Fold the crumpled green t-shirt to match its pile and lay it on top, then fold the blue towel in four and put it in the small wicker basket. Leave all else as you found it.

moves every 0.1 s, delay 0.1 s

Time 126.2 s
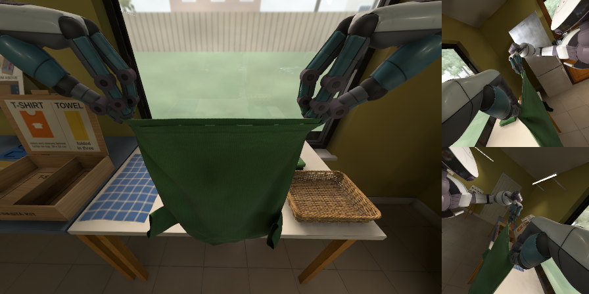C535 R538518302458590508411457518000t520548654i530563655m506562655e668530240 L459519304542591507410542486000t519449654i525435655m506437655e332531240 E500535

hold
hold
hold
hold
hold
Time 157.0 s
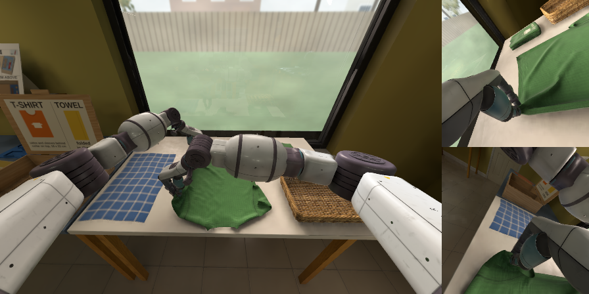C535 R455622345500600500404500528000t520546654i525565655m506560654e593569317 L463628431497600506407500464000t522450654i529432655m505439655e404567316 E500535

R521487499 L514492501
R522488499 L514493501
R522491500 L513495501
R521494500 L513496500
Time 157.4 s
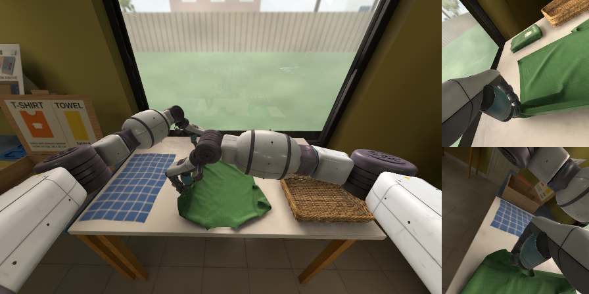C535 R465616344499600500404499528000t520546654i525565655m506560654e603566314 L469624432497600506407500464000t522450654i529432655m505439655e407565318 E500535

R521497499 L513498500
R522499500499499499500e519494492 L514499500
R523501500499497499500 L514501500
R524503500500497500500 L513502500
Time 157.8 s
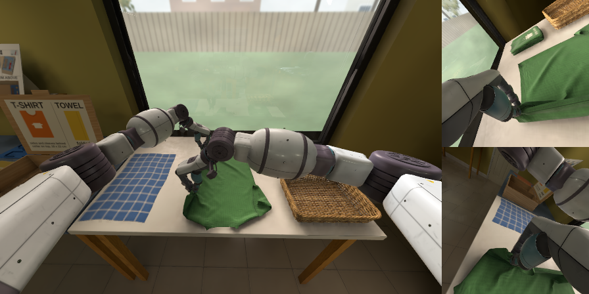C535 R474615344500600500404500527000t520546654i525565655m506560654e611564310 L475623432497600506407500464000t522450654i529432655m505439655e410565319 E500535

R524506499500497500500 L513504500
R523507500500497500500 L514505500
R522508501500497500500 L514505501
R522510500500497499500 L512505501
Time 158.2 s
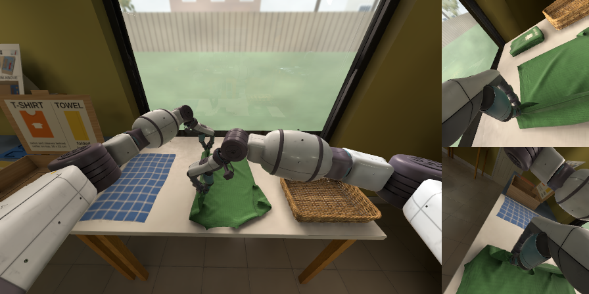C535 R483617344500600500403500523000t520546654i525565655m506560654e617565306 L480625432497600506407500464000t522450654i529432655m505439655e412566320 E500535

R521511500500497499500e515500489 L511506500e506500502
R519512499499497500500e514501489 L510507500e506500502
R518514499499498500500e513503489 L509508500
R517517500500498500500 L509510499
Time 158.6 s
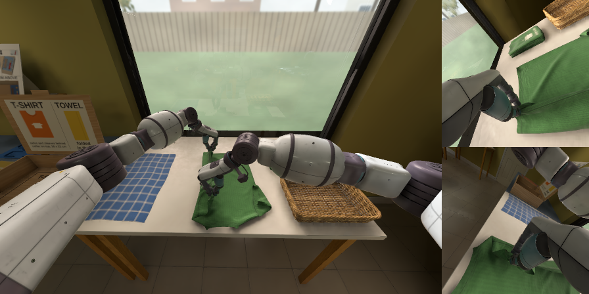C535 R493622344500600499402500518000t520546654i525565655m506560654e625567300 L485628432497600506407500464000t522450654i529432655m505439655e416567321 E500535

R513515501 L508509500
R510513500 L505507500
R506507500 L503503500
L501501500
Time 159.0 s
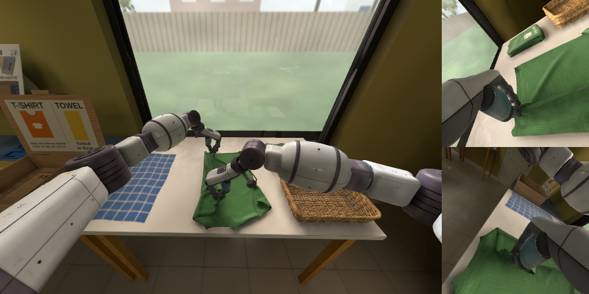C535 R498628344500600500401500516000t520546654i525565655m506560654e628569297 L488631432497600506407500464000t522450654i529432655m505439655e418568321 E500535

hold
hold
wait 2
R500500500500499500500
hold
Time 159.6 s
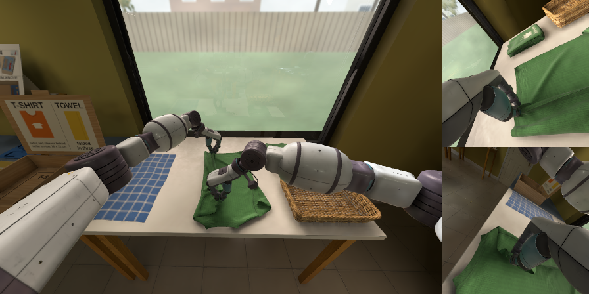C535 R499628344500600500401500516000t520546654i525565655m506560654e628569296 L488631432497600506407500464000t522450654i529432655m505439655e419568321 E500535

hold
R502501501 L501501500
R505503502500500501500 L503502500500500501500
R509505504500500502500 L505504500499500502500
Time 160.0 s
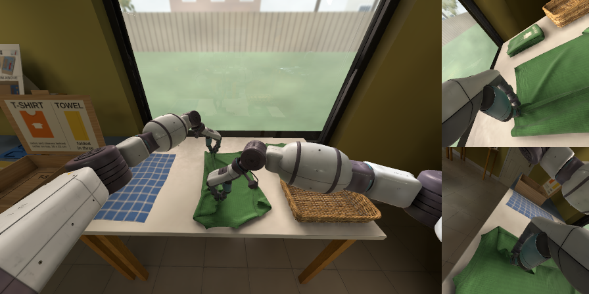C535 R499629344500600500401500515000t520546654i525565655m506560654e628569296 L489631432497600506407500464000t522450654i529432655m505439655e419568321 E500535

R511507505501500503500 L507504501499500503500
R512508506501501504500 L508504501499500503500
R511508506 L508504500499500503500
R509506505500500502500 L505503500499500503500
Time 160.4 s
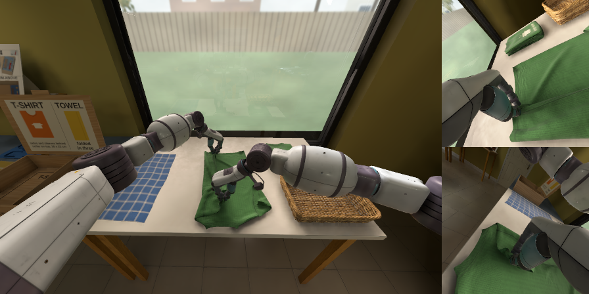C535 R504632346495600501401495516000t520546654i525565655m506560654e632572292 L491633432493600505407495464000t522450654i529432655m505439655e424568322 E500535

R506504503500500502500 L503502501
R504502502
L501501500
hold
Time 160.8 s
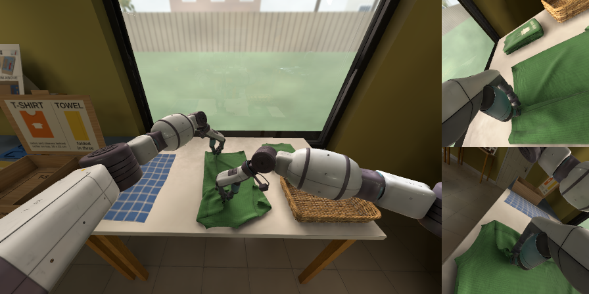C535 R506633347493600501402493516000t520546654i525565655m506560654e634572290 L493634432491600504407493464000t522450654i529432655m505439655e426567323 E500535

hold
hold
Rt504526490i503481493m500495497 Lt502476490i500515494m502506496
Rt503510496i503495498m500507500 Lt501492495i500504497m501495498
Rt501490499i503516501m500520502 Lt500509499i500490499m501488500
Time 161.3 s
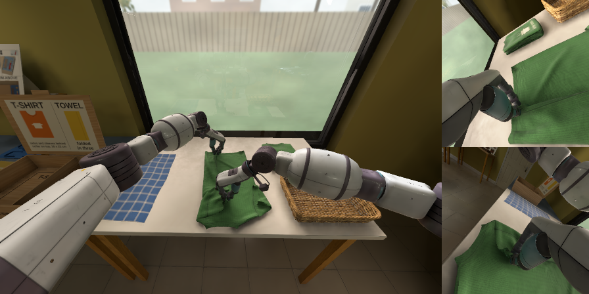C535 R506633347493600501402493516000t520546654i526564655m506560654e634572290 L493634432491600504407493464000t522450654i530432655m506438655e426567323 E500535

Rt501483499i503521499m500526502 Lt499516500i499486500m500484500
Rt501482499i502523498m500518500 Lt499519501i500485501m500485500
Rt500489500i501513498m500509499 Lt499511501i500492501m500489500
Rt500497500i500504500 Lt500503500i500498500
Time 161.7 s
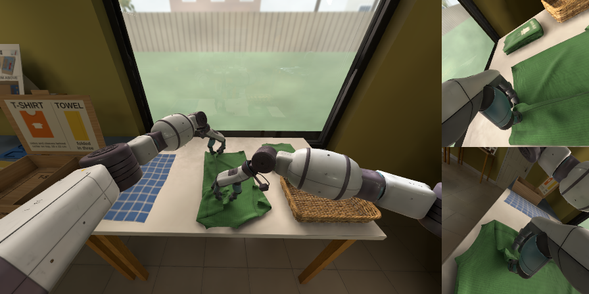C535 R506633347493600501402493516036t521529653i530586654m506585654e634572290 L493634432491600504407493464028t521467653i530417655m506420654e426567323 E500535

Rm500501500
Rt500501500
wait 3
R502499500 L503499500
R505497500 L505497499
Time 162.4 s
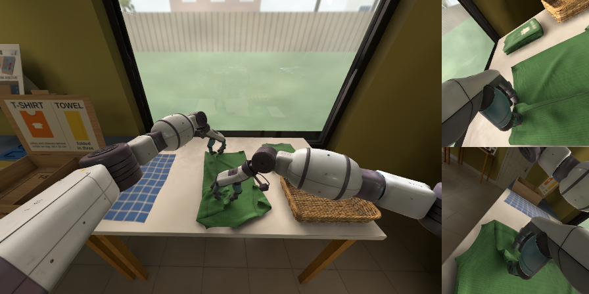C535 R506633347493600501402493516036t521530653i530586654m506586654e634572290 L493634432491600504407493464029t521466653i530417655m506417654e426567323 E500535

R508493500 L508494499500500499500
R511489500e508490496 L508491500501500498500
R512485500500501499500 L507488500501500497500
R511482501500502499500 L503486499501499498500
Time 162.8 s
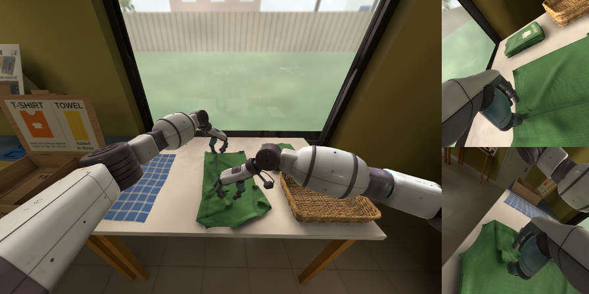C535 R510630347493600501402493516036t521530653i530586654m506586654e636570289 L496631432493600505407495464029t521466653i530417655m506417654e426567323 E500535

R510479501499503498500 L502482498501498498500
R511475502499505497500 L501479497e487490500
R511470504499506497500 L500475496500498498500e485487499
R511467504499505497500 L500473495500497498500
